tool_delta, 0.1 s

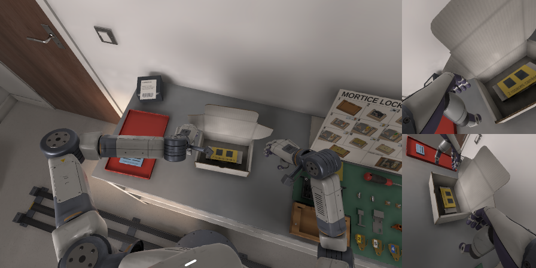R 243 799 273, 0 100 0, -55 0 84, 47, tips 15 16 124, 21 78 125, 4 77 125, -13 78 122, -27 80 109. L -67 822 358, 0 100 0, -20 0 -98, 69, tips 15 -5 124, 21 -88 125, 4 -89 125, -13 -89 122, -27 -88 109. Base. Camera 946, -3 90 44, 100 4 0

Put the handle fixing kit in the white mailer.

R500500500500500500501t500499500i500500500m500500500r500500500l500500500 L442507501500500500498t500499500i500501500m500500500r500500500l500497499 B500500500
